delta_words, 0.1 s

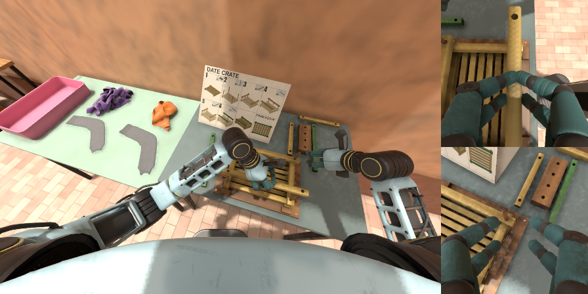R 357 502 280, -9 82 57, 99 0 15, 37, tips 19 -27 131, 19 27 131, -19 27 131, -19 -27 131. L 164 510 186, 56 81 -16, -28 0 -96, 0, tips 19 7 127, 19 -3 126, -19 -16 130, -19 15 130. Base. Head 0 57. Camera 1488, 0 84 54, 100 0 0

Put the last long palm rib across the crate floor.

R right 0 open 1t500500500i500501500m500500500r500500500 L right 1 down 8 near 1t500486493i500520487m500534479r500466479 B500500500
